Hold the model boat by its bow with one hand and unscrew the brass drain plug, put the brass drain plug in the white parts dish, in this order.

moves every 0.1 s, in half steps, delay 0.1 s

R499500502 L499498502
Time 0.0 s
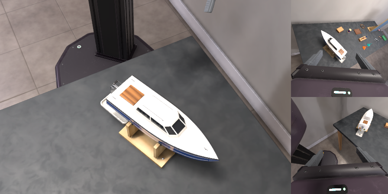C559 R426637433573567486486496401110e326614494 L519622380475568431405469504110e580597484

R507504497502504497500 L500502496502496501500
R518508485507510492485 L505508484503492502497
R532516470514518485500 L510516468504486505500
R547524456518526478471 L512522453506478506495
R561532445524532472500 L514528441508470507500
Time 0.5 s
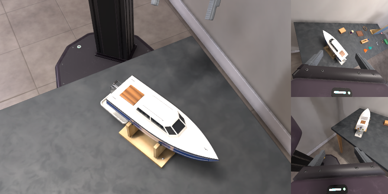C559 R431640428577561484476505403089e327618491 L520625375479569431406466495105e580595480

R569538436527538467485 L517534433509466508500
R573540429529542466500 L519536430511464509500
R571540428529544466485 L519536430511464509495
R570540430528544465500 L518536431510464511500
R570542430528542465485 L517538433508464510500
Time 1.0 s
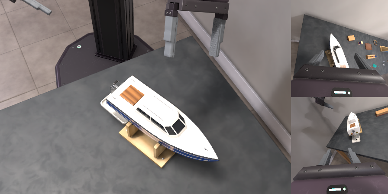C559 R451651409584543468450541424053e337636481 L525635355494575434416461462100e579595456

R570544430529542464500 L516542435509466508500
R568548429530544465486 L515548437509468508495
R561550434528542468500 L512550449508472507500
R552548445524536472497 L509552466506478506500
R537546462518528478500 L505546480502484504500
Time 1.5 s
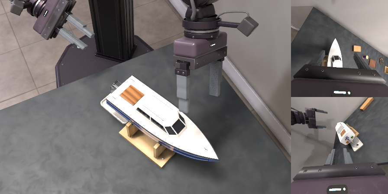C559 R469664389579529446446574461022e357656478 L529649338506581442435459436095e572601436

R523546477512520484500 L502540492502490501500
R511538486506514490500 L499528497502494501500
R507526492504508493500 L498516499
R504512498502504497500 L500506500
R499502502501502498500 L499502502
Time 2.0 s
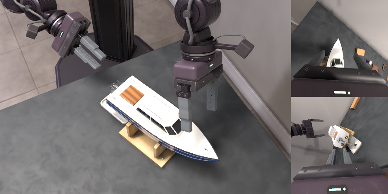C559 R475674383574526438450583476022e369664480 L530658335509582444440459431095e569604432

R498500503
hold
R499498502
hold
L498496503
R498496503 L497494505
hold
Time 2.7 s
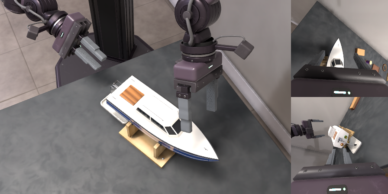C559 R475675383573526437451584477022e369664480 L530658335509582444440459431095e570604432

hold
hold
R503502499513504489493 L500508500
R508504495528510477500 L500520496500498500500
R514508492538514467500 L502532492
R517510487545518459497 L502536489
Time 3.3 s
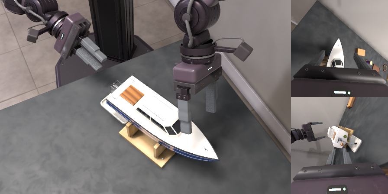C559 R476675383573526437457590487016e371665481 L530660335509582444441459430095e569605432

R519512488550518455500 L503538488
R518510490550518455500 L503538488500500500494
R516510489552518456500 L502536485e489508487
R514510488549518457500 L500534484498500499493e489508487
R512508491542514465500 L502528485e491506488
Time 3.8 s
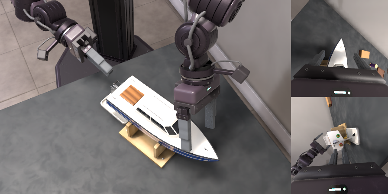C559 R481678379573526437498593537013e385670483 L531671330510583444441460430095e568607430

R510506495533512473500 L502522489
R508502495521508480500 L500512493500500500493
R505502499514506488500 L499508497
R500500500509502493500 L500502500500500500493
R499498502
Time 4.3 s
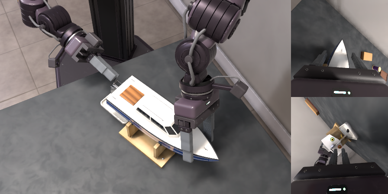C559 R484681376573526437524576560013e393672485 L532677327510582444441460430081e566608428

L498498503500500500493
L498498503
L498498503500500500493
hold
L499498502498500499493
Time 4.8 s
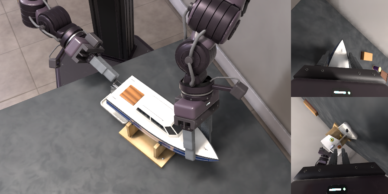C559 R484681376574526438525575561013e393672485 L531677327510582444441460430060e566608428

hold
L501496503500500500493
hold
hold
hold
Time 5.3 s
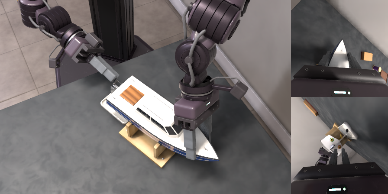C559 R484681376574526438525575561013e393672485 L532677327510582444441460430056e566608428

hold
L498498503
hold
R500498504
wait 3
R504500498
R510502492
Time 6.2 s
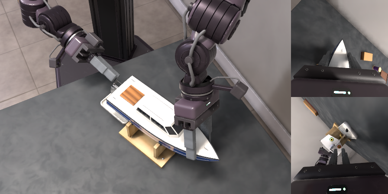C559 R484681376574526438525575561013e393672485 L532677327510582444441460430056e566608428

R515504490499502502500
R515504490
R511502493
R506500494
R505502496
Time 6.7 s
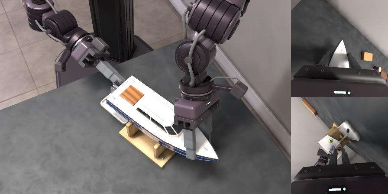C559 R488682373573527437525576561013e396671482 L532677327510582444441460430056e566608428

R504500498498500499487
hold
R499498502500500500500
hold
R498498503494498506500
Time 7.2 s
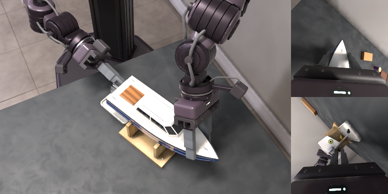C559 R489682372573526437525576560008e397671481 L532677327510582444441460430056e566608428

R498500503465486531500
R500500504433476558500
R498502503418470570500e449476460
R498502503416470573500
R498500503416470573500
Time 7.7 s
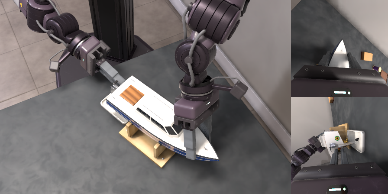C559 R489683373573526437471595506008e386666473 L532677327510582444441460430056e566608428

R498500503417470572500
R496500502417470572500
R496500502417470572500
R497500501416470573500
R497498501422472568510
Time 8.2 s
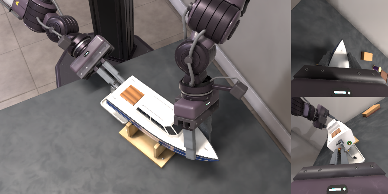C559 R488684372573526437432541439008e377657463 L531677327510582444441460430056e566608428

R497498501454482542505
R498498503485494514500
hold
hold
R499498502
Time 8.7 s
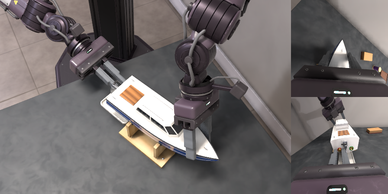C559 R488684372573526437434503425013e373651457 L532677327510582444441460430056e566608428

R499498502506502494500 L499498502
R501498503536512468500
R502498504567524442500
R501498505582528430500
R500496504584530427500
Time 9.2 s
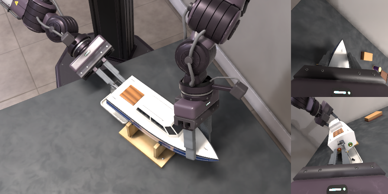C559 R488683373573527437435556448013e377658463 L532677327510582444441460430056e566608428

R500496504583530428500e544544547
R501494503583530428500
R501494503583532428500
R499496502583530428500
R499496502583530428500
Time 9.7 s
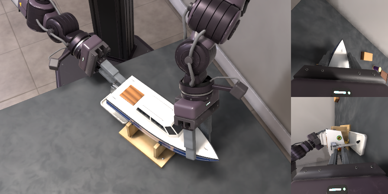C559 R489683373573526437483596521013e387667474 L532677327510582444441460430056e566608428

R500496500578528432487
R499496502548518459500
R499498502515506486500
hold
hold
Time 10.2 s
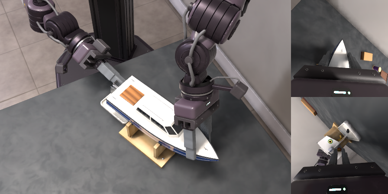C559 R489682373573526437525575561010e397671481 L532677327510582444441460430056e566608428

hold
R498498503494498506500
R498500503464488532500
R500500504432476559500
R498502503418470570500
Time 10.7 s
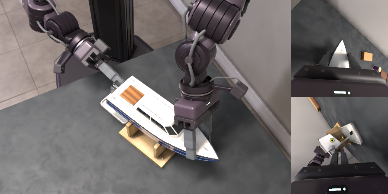C559 R489682373573527437508588546008e395670480 L532677327510582444441460430056e566608428

R498502503417468572500e451472457
R498500503416470573500
R496500502416470573500
R496500502416470573500
R496500502417470572500
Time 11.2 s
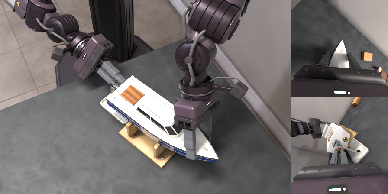C559 R488683373573526437443574465008e381662468 L532677327510582444441460430056e566608428

R496500502417470572500
R497498501422472568510
R497498501454482542505
R498498503485494514500
hold
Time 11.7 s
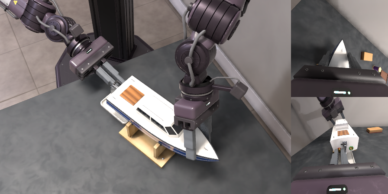C559 R488684372573526437434503425008e374651457 L532677327510582444441460430056e566608428

R498498503
hold
R501498503506502494500
R501498503536512468500
R502496504568524441500
